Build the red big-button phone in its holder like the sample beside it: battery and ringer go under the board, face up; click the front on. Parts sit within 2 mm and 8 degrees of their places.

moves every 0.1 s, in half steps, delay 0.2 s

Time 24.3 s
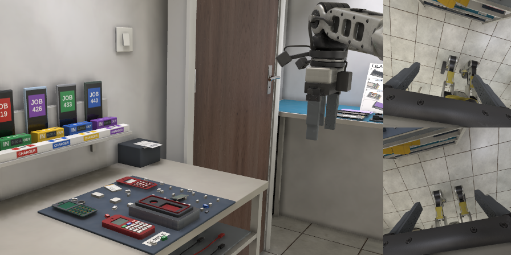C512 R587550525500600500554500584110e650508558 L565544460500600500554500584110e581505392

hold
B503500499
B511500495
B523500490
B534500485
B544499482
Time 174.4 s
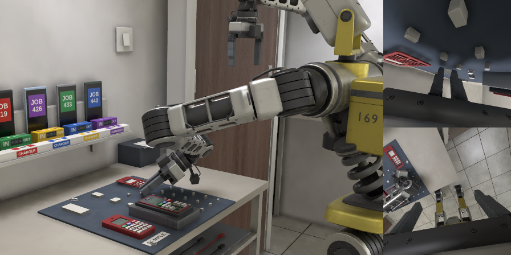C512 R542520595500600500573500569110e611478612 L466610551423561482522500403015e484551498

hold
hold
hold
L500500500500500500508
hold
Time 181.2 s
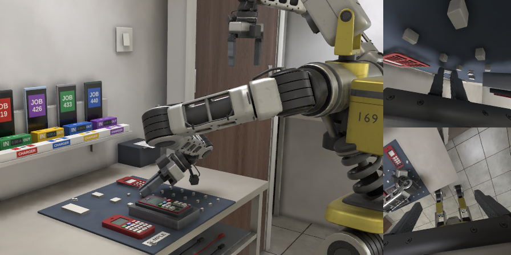C512 R542520595500600500573500569110e611478612 L465611551423561482523500403015e484550498

hold
L500500500500500500508
hold
hold
hold
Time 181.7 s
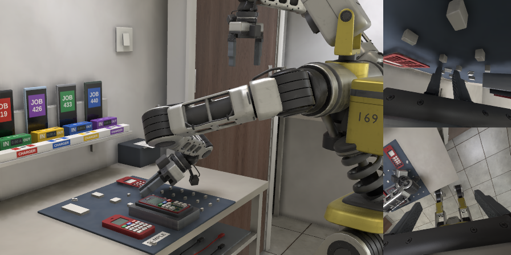C512 R542520595500600500573500568110e611478612 L465611551423561482523500403023e484550498

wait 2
L500496500
L500490500
L500486500502500495497
L502490499504500486500
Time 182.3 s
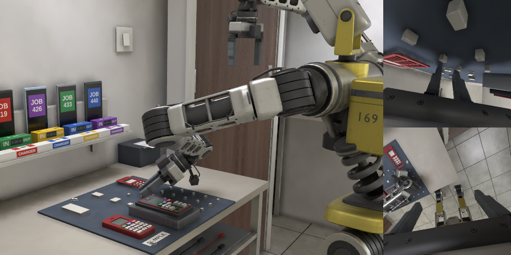C512 R542520595500600500573500568110e611478612 L466611551423561482523500403023e484550498

L502494499506500477500
L503496501508500469500
L503496501509500461500
L503498501509500457500
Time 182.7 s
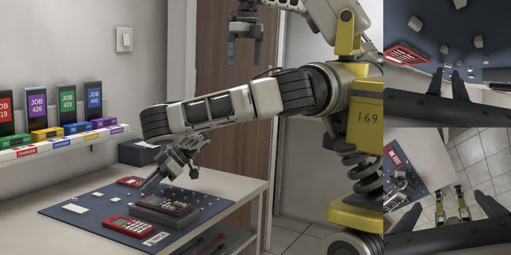C512 R542520595500600500573500569110e611478612 L466609551429569484523500403020e482548495

L501498502511500456500
L503500501511500456500
L503500501511500456500
L503502501511500456500
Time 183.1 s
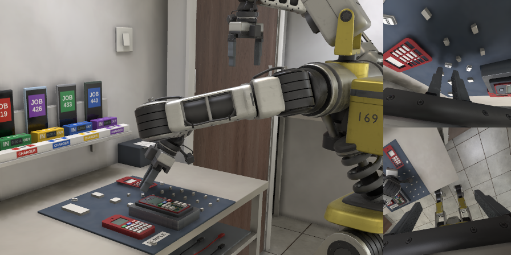C512 R542520595500600500573500569110e611478612 L466608551454588489523500403020e481545487

L502502499510500459500
L503502501508500464500
L501502502507500471500
L500504500506500481500
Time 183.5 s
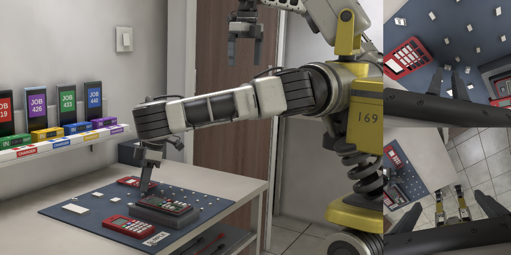C512 R542520595500600500573500568110e611478612 L467608551484599496522500403020e481544482

L502504499503500489500
hold
L500500500
hold
